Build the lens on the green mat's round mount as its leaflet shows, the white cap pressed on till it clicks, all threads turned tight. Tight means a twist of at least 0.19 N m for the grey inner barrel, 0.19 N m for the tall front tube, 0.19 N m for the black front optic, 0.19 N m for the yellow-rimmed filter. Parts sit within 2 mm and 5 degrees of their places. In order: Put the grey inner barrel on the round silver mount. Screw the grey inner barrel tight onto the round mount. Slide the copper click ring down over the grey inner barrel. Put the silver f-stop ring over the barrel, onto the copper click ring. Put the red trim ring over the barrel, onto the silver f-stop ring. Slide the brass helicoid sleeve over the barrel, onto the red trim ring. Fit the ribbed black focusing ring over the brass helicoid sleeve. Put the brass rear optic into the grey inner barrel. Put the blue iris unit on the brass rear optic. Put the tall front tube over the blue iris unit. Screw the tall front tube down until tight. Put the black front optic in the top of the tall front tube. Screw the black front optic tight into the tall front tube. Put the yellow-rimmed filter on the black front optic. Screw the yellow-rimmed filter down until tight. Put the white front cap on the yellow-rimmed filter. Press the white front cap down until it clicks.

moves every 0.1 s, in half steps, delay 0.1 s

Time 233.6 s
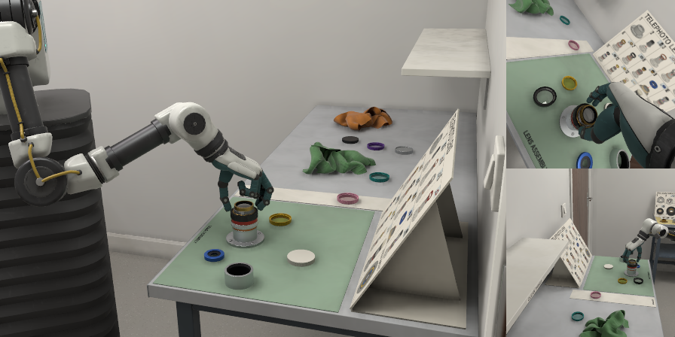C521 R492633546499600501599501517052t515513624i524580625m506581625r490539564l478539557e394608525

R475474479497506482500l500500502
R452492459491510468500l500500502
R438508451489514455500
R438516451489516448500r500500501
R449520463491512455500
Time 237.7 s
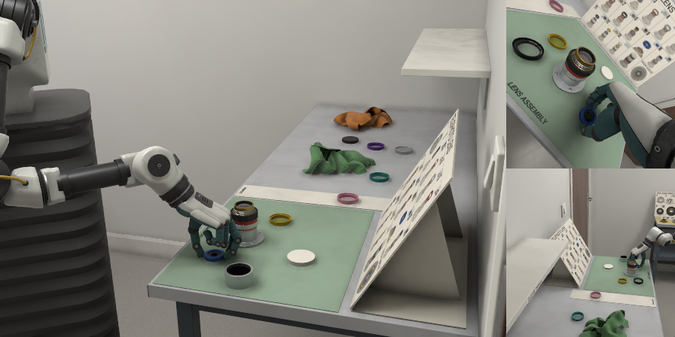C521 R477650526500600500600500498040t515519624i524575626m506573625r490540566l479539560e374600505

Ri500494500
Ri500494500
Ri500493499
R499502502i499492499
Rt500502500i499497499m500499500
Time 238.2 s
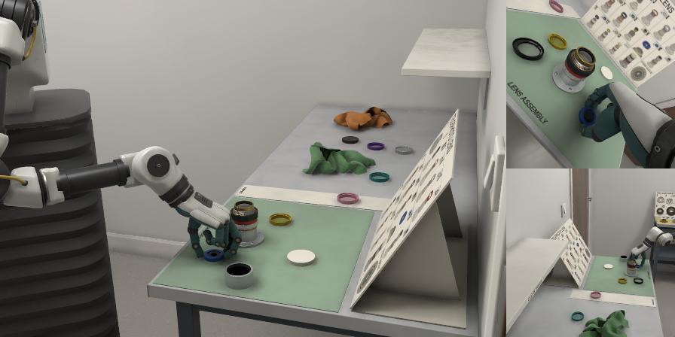C521 R477650526500600500600500498039t515518624i524570626m506574625r490540566l479539560e374600505

Rt500507499i499496499m500497499r500500498l500500499
Rt501510499i499495499m500496499r500500497l501500497
Rt501509499
R500492500i499494499r500500497
R499476502r500500497l500500498
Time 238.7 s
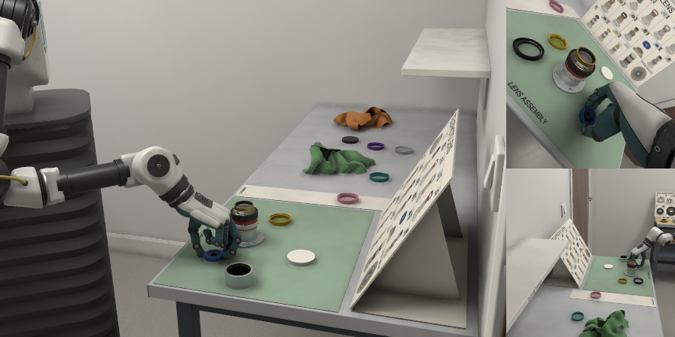C521 R477650526500600500600500498036t515520624i524570626m506572625r490540564l479539557e374600505

R504450506i499494499l500500498
R508428513r500500497l500500498
R521414528l500501498
R534410545500498500500
R546424559r500501498l500501498
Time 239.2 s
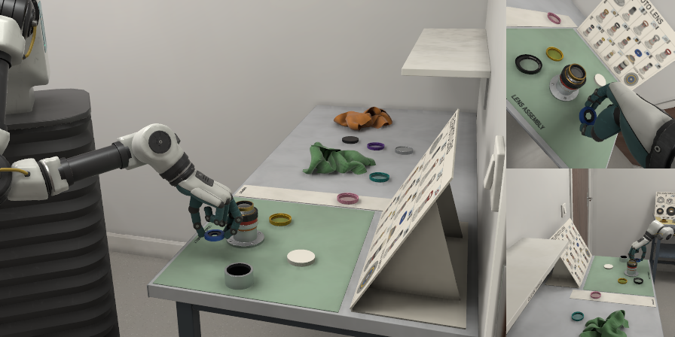C521 R478637529500600500600500498036t515520624i524569626m506572625r490540560l479539554e379597501

R555444570
R554468568
R544488558r499501499l500501499
R526504536498498499500
R512510516
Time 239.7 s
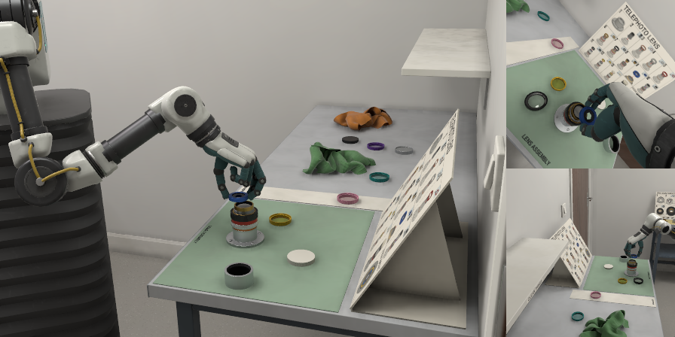C521 R491625544500600500600500499036t515520624i524569626m506572625r490541558l478541552e395608527

R501508504
R497504501
hold
hold
hold
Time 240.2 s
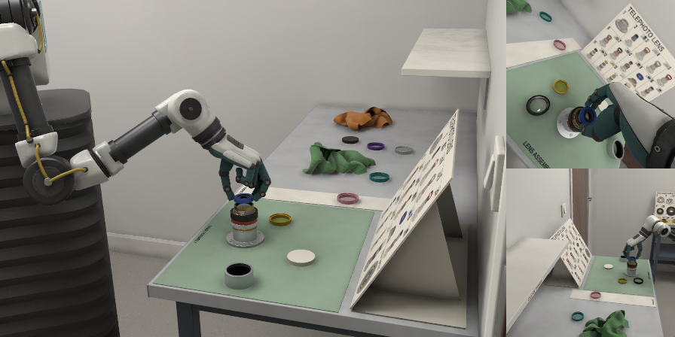C521 R492627546500600500600500500036t515520624i524569626m506572625r490541557l478541552e396609532

R499500504502500501500
R499504502503500499500
R497506501
R497504501
R499502502
R499504502
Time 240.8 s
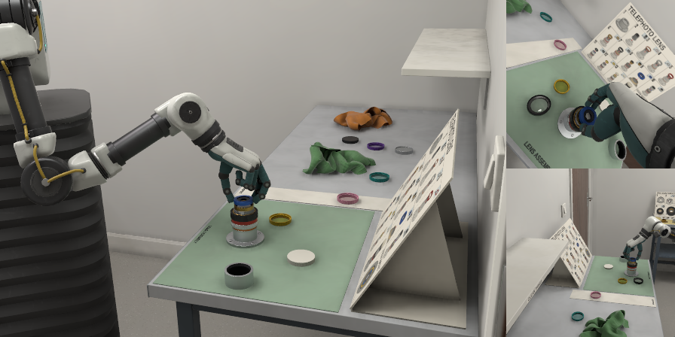C521 R492628546501600501600499500036t515520624i524569626m506572625r490541557l478541552e395609531

R499504502
R499504502
hold
hold
Rt500505499i500496499r500501500
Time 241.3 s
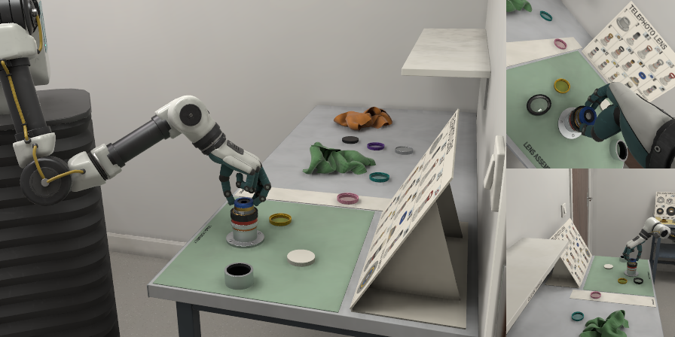C521 R492630546501600501600499500036t515520624i524569626m506572625r490541557l478541552e394610531

Rt500502500i500499500m500499500
Rt500499500i500501500m500501500r500499500
Rt500497500i500503500m500504500r500499500
Rt500495500i500505500m500506500
Rt500486500i499518499m500514500r500500502l500499501
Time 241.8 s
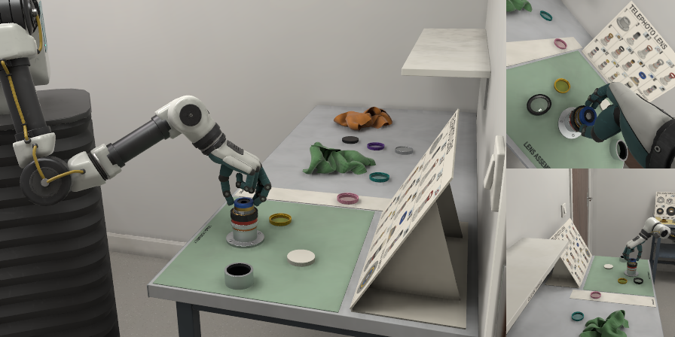C521 R492630546501600501600499500041t515517624i524571626m506575625r490541557l478541552e394610531

Rt500490500i500515499m500511500r500501505l501498505
Rm500507500r500499506
Rt501500500i500502500r500499504l500500504
Rr500499503l500500502
Rr500500502l500500502
Rr500500502
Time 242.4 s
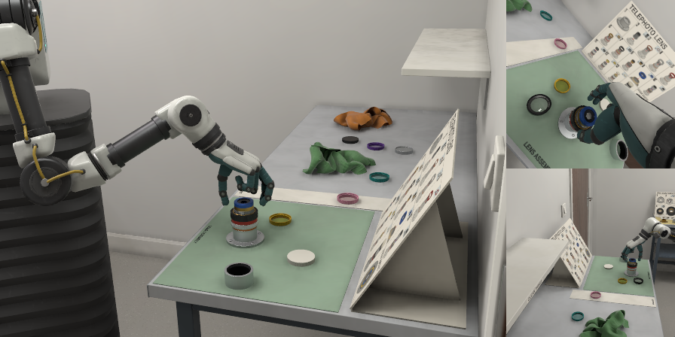C521 R492630546501600501600499500064t515507625i524587625m506586625r490540564l478540557e394610531

R499494502l500500502
R498482499r500500501
R497472491499500497500
R493478462495502488500l501500500
R487490435490502478500
R481500414483502467500
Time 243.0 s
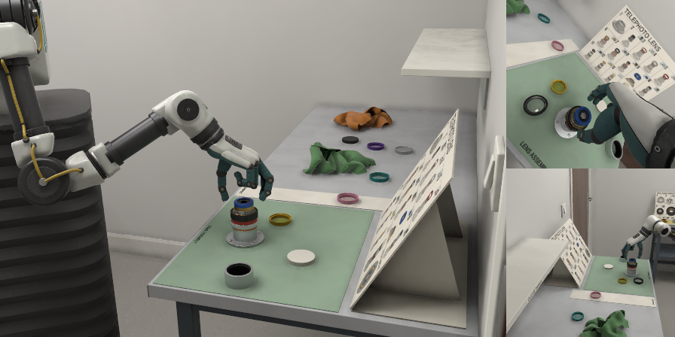C521 R492626543504600500600496499064t515508625i524587626m506586625r490540566l478539560e393608526

R479506407480502458500
R479510415480500458500
R482512425481500460500
R486514432483502463500
R488518439485500468500
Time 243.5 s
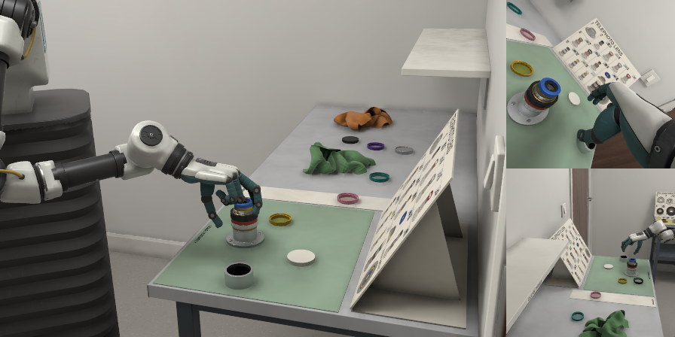C521 R489628519537592484593463501064t515508625i524587626m506586625r490540566l479539559e374595498

R489520444488500473500
R491524449490500478500
R493528458493500483500
R496520473497500491500
R499508489
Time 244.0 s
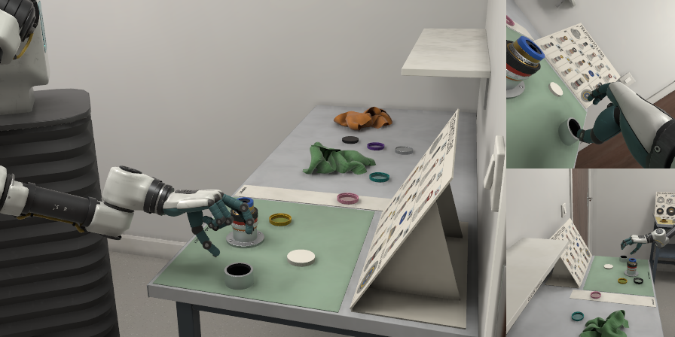C521 R487633504556579475582443506064t515508625i524587626m506586625r490540566l479539559e370582486

hold
hold
hold
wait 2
R503496503
hold
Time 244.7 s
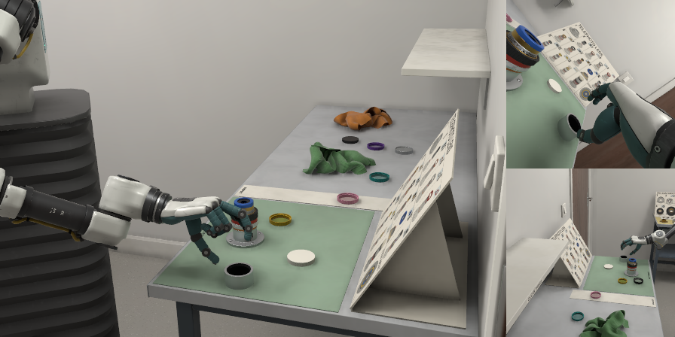C521 R486635503558578475581442506064t515508625i524587626m506586625r490540566l479539559e371582485

hold
R503498503499500502500
R509500499505500512500
R514502496509500524500
R516504497514500530500
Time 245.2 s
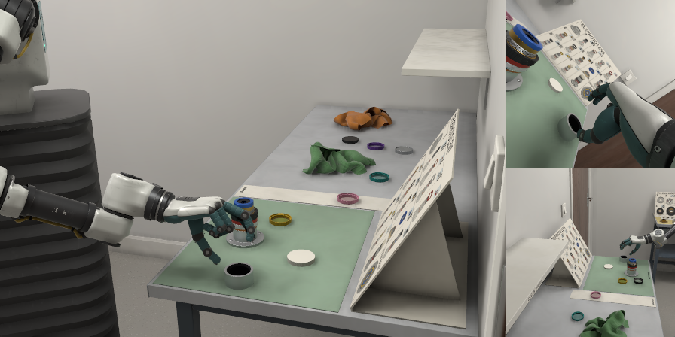C521 R487635502553581476584446505064t515508625i524587626m506586625r490540566l479539559e371582486

R513506498515500532500
R513506498513500531500
R511508497514500534500
R509510497516502537500
R509510499517502539500
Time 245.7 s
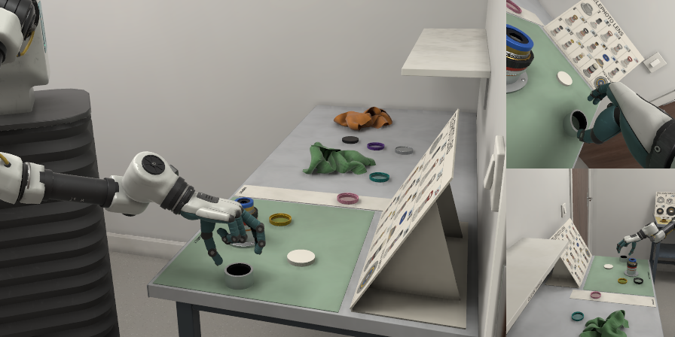C521 R490638501527596489596473500064t515508625i524587626m506586625r490540566l479539559e378580484

R506518500516500537500
R506526500515500532500
R504530501510500522500
R501528503
R497520503501500503500
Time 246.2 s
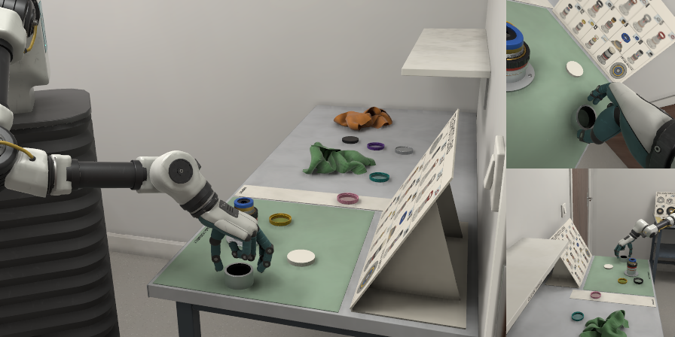C521 R491645501501600500600499498064t515508625i524587626m506586625r490540566l479539559e388582486

hold
hold
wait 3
R500498500
hold
hold
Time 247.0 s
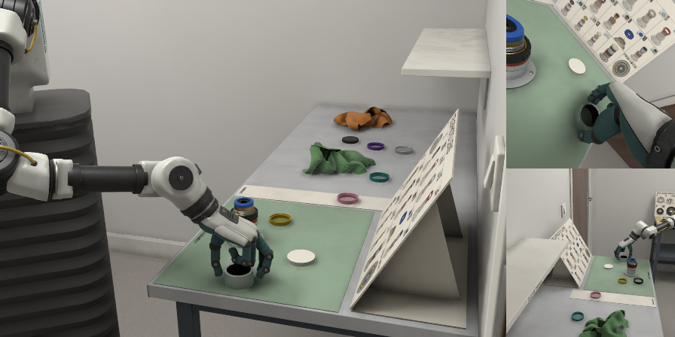C521 R490647501500600501600500498064t515508625i524587626m506586625r490540566l479539559e387584488

R499496502i500499500m500499500
Rt500504500i500496500m500495500
hold
Rt500504500i500495500m500495500
Rt499504500i500495500m500495500
Rt499504500i500495500m500495500
Ri500495500m500495500
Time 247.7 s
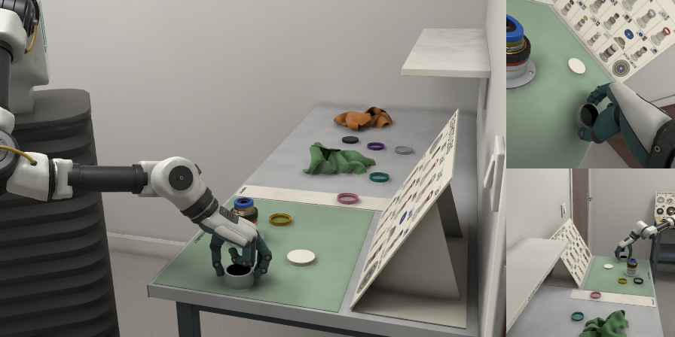C521 R490647501500600501600500498054t515512625i524581626m506580625r490540566l479539559e387584487

Rt500499500i500495500m500501500
Rt500501500i500499500m500499500
Rt501509499i500497499m500496499r500500499l500500499
Rt501518498i499494499m500492498r500500497l500500497
Rt502522496i499491498m500490497
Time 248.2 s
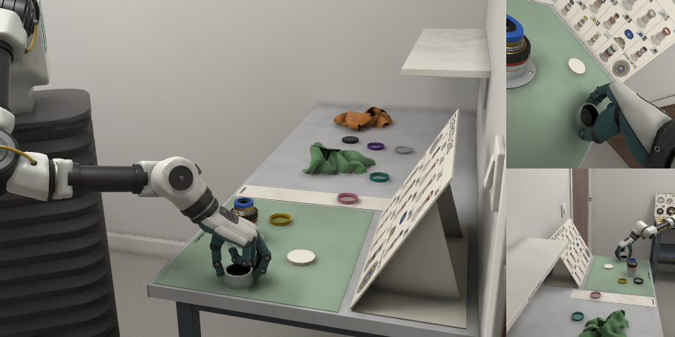C521 R490647501500600501600500498051t515512625i524577625m506578625r490540566l479539559e387584487

Rr500500497
R499488504499498502500t501521496i499489498m500489497r500500497l501501498
R499472504499496502500l501501498
R501452509498484499500m500489498r500500497l501501498
R501438517501466498500r500500497l500500498
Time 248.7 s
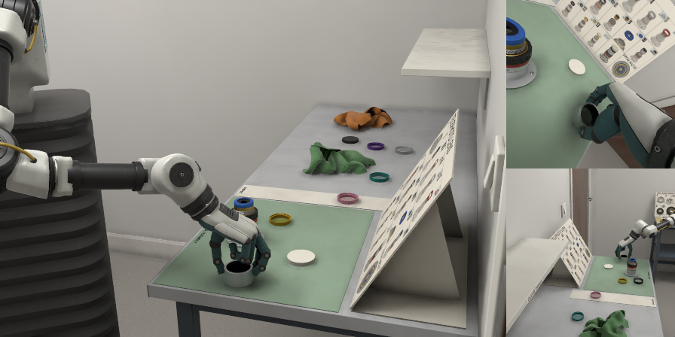C521 R490645501499600500600501499048t515514624i524577625m506578625r490540561l479540555e388582486

R501434530500452500500
R501440542500442500500r500501497l500500498
R502450551500438500500
R502458553499436502500
R502464553499436502500r500501499l500501499
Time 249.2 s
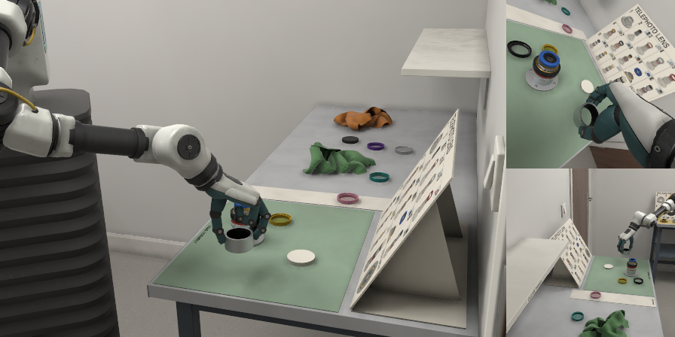C521 R490631509500600500591500541048t515514624i524577625m506578625r490541557l479540552e396559474

R502470553502436501500
R501476555502436501500
R500476559502436501500i499489499r499502499
R501478561500436500500
R503482562500436500500
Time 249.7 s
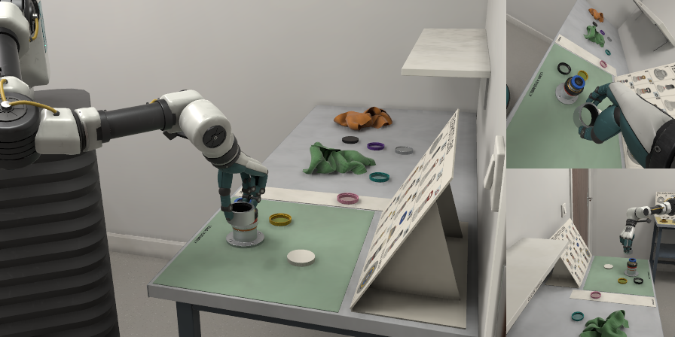C521 R491623523500600500553500585048t515514624i524577625m506578625r490542556l478541551e403570482

R501484568500436500500
R501486570500438500500
R500492565500448500500
R501498557499462502500
R499502542497476501500
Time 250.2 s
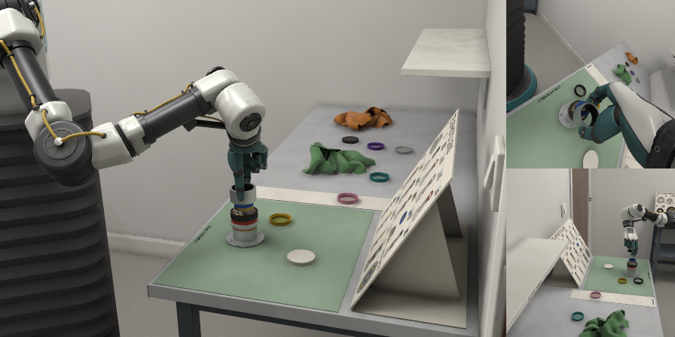C521 R492620540500600501501499600048t515514624i524576626m506578625r490543556l478542551e418587504

R499504523498488499500
R498504506
hold
R496498501
R497496501500500500500
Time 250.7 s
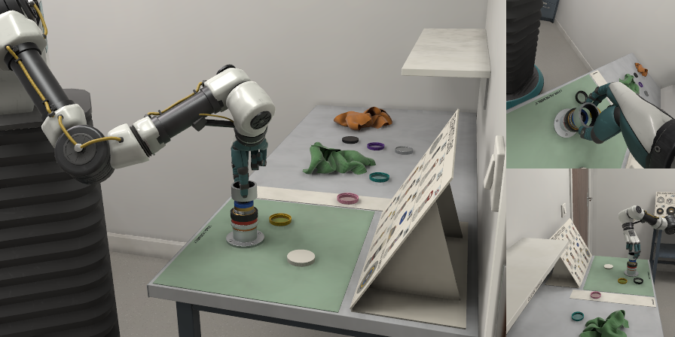C521 R492622546500600500490500599048t515514624i524576626m506578625r490543556l478542551e421590512

hold
R497500501
R496504501502500501500
R496506501
R497504501
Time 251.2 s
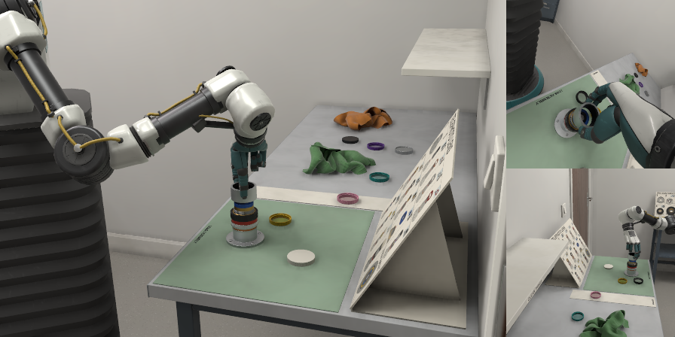C521 R492623546500600501490499599048t515514624i524576626m506578625r490543556l478542551e421591512

R499502504
R499502504
R497502501
R498504499
R498506499
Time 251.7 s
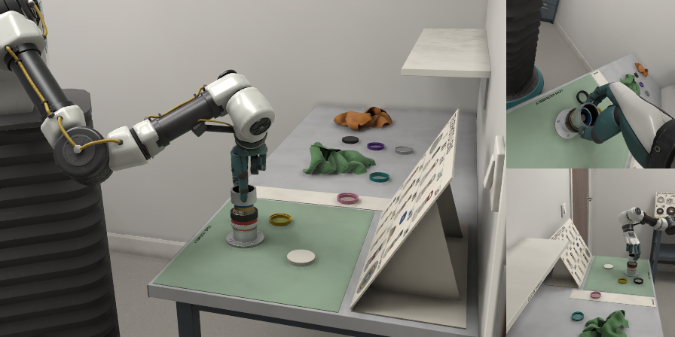C521 R492624546500600501490499599048t515514624i524576626m506578625r490543556l478542551e421591513

R497508501
R497508501
R497506501
R497506501
R497504503
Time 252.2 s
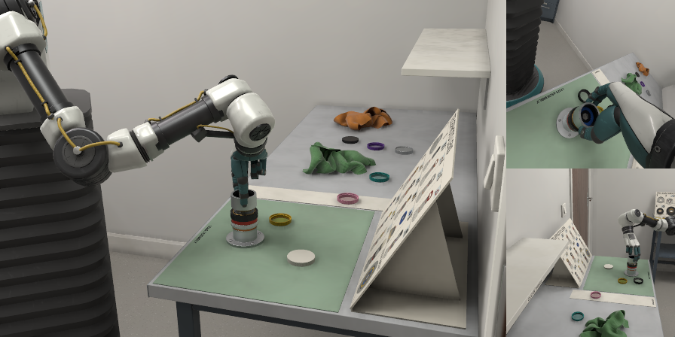C521 R492627546500600501490499599048t515514624i524576626m506578625r490543556l478542551e420592513

R499504504
R499504502
R497502501
R497500501
hold
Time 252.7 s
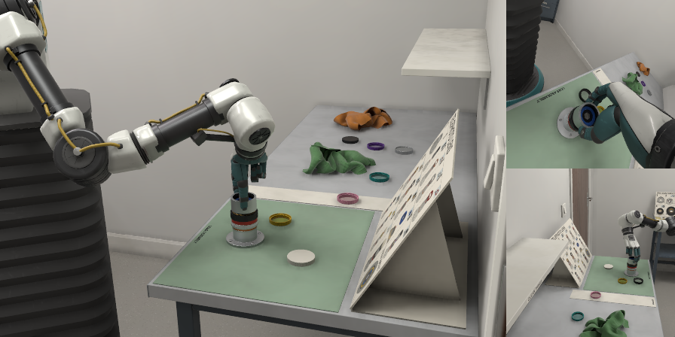C521 R492629546500600501490499599048t515514624i524576626m506578625r490543556l478542551e420592514

hold
R499500502500518500500
R499500502500538500500
R499500502500560500500
R499500504500578500500
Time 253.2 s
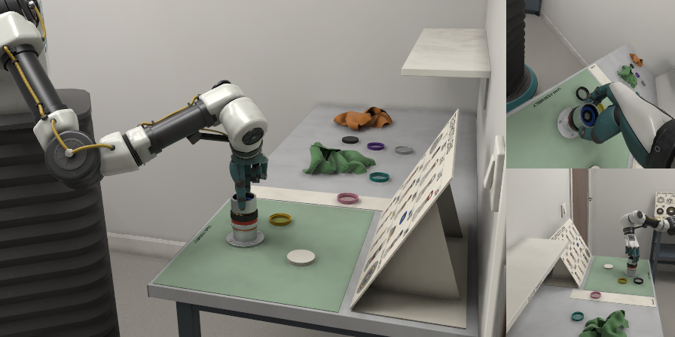C521 R492629546500600501507499600048t515514624i524576626m507577625r490543556l478542551e417593511

R499500504500592500500
R501502504500600500500
R501500504500602500500
R501500504499602497500
R503500505498602499500
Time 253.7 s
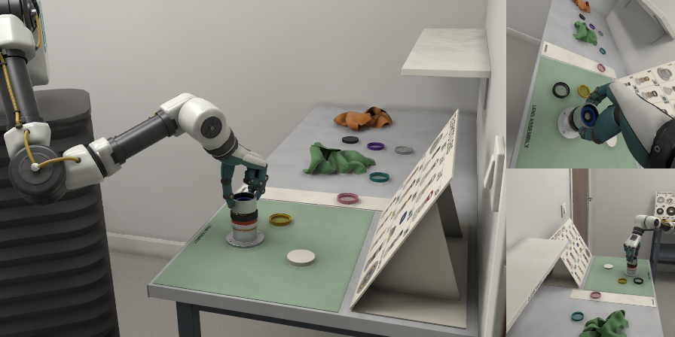C521 R492629546500600501580499560048t514514624i524576626m506577625r490543556l478542551e401598507

R503500503500602500500
R503500503500604500500
R504500501498606499500
R502500501497610501500
R502500501497612501500t504522497i498491498
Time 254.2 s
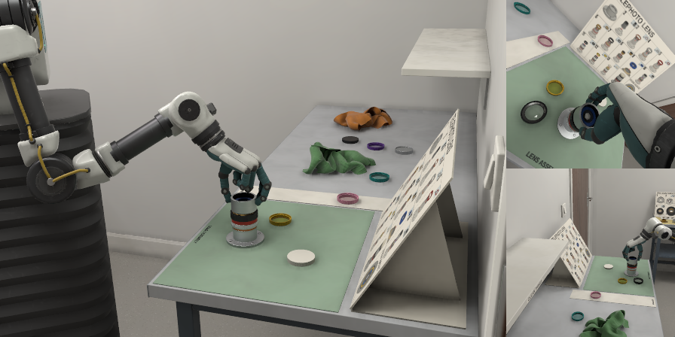C521 R493629546501600501596499472048t514513624i524575626m506577625r490543556l478542551e395611538

R502500501497610501500
R502500501498612499500
R502500501498602499500
R502500501500586500500
R499498502500560500500
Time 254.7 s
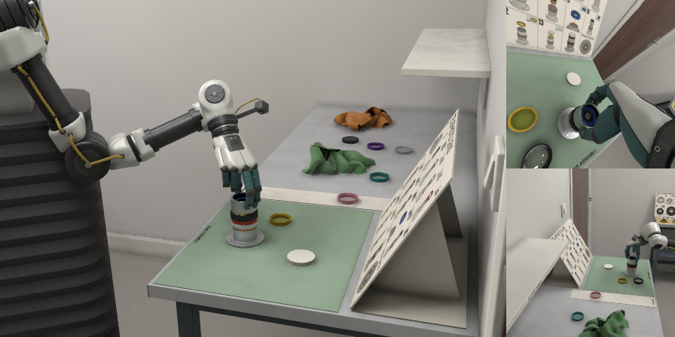C521 R493629545501600499534499406048t514513624i523576625m506577625r490543556l478542551e407607561

R499498502500530500500
hold
hold
Rt503517498i499492499m500492498
R499498502500498500500t501506500i500497500m500497500
R499498504500492500500t500499500i500501500m500501500
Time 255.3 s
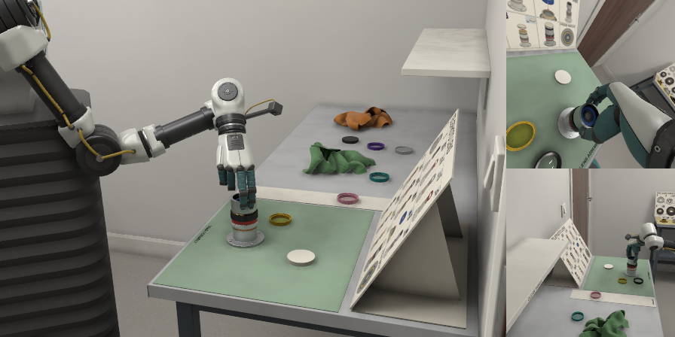C521 R493629545500600499514499401048t514514624i523576625m506577625r490543556l478542551e413605563

R499498504500484500500t500497500i500503500m500503500
R497498503502460501500t500495500i500505500m500505500
R495498503502432501500t500494500i500508500m500507500r500498504l500499502
R494496500500406500500t500497500i500506500m500505500r500499504l501498505
R496494499500390500500t501500500i500503500m500502500r500498507l500499504
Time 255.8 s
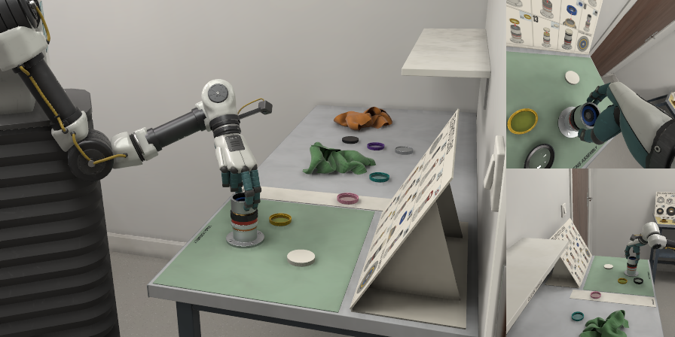C521 R493629546500600500543500409059t514508624i524582625m506583626r490542557l478541552e407608561

R498494499500384500500r500500504
R498496499501382498500r500500503l500500502
R497496501501388498500r500500502
R499496502500394500500r500500502
R499496504502398501500r500500502l500500502
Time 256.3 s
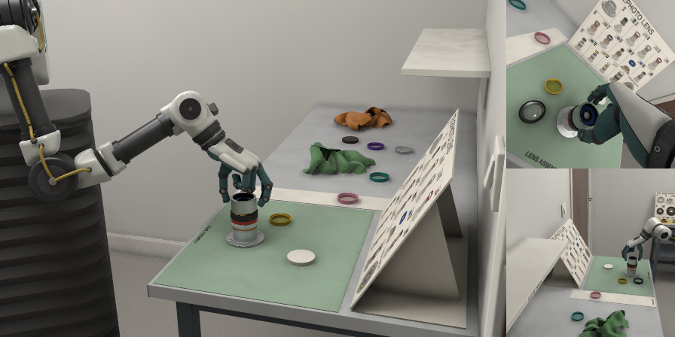C521 R492629545500600499599500489062t515508624i524585625m506585626r490541563l478540557e395610535

R499498502502398501500r500500502
R497498501502400501500l501500501
R500496500502400501500r500499501l501500501
R500496500502396501500
R502496501502392501500l500499501
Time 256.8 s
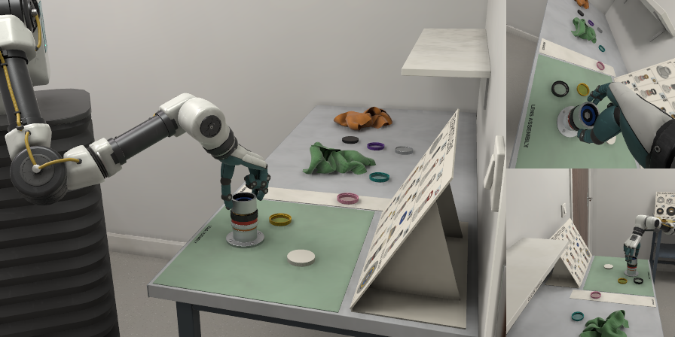C521 R492629546500600499569501573062t515508624i524585625m506585626r490541566l479540559e402597507

R502496501501390503500
R501494503501398503500
R499494502502412501500
R497494501500440500500
R496494501500472500500
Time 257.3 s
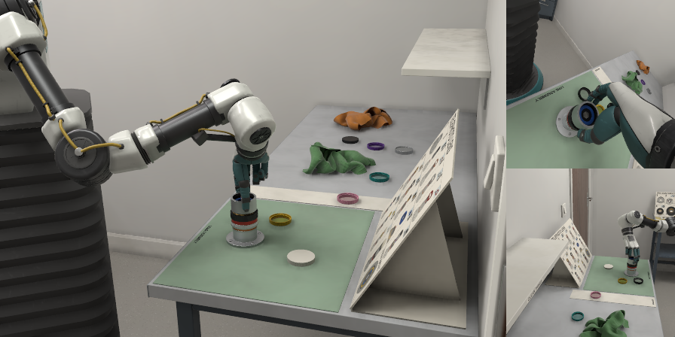C521 R493629546500600500484500599062t515508624i524585625m506585626r490540566l478539560e422592516

R496496499
hold
Rt500502500i500499500m500499500
Rt500505500i500495500m500495500
R499496504t500505500
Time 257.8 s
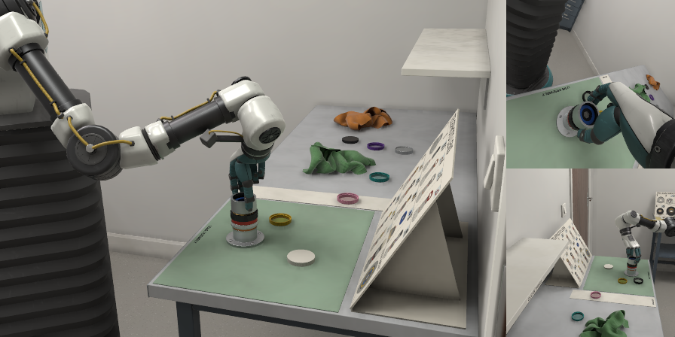C521 R492629545500600501472499596061t515509624i524585625m506585626r490540566l478539560e425592519

Rt500505500i500495500m500495500
Rt500504500i500495500m500495500
Rt500499500i500495500m500494500
Ri500500499m500494500
Rt500505500i500498500m500498499r500500499
Rt500512499i500496500m500497499r500500497l501501498
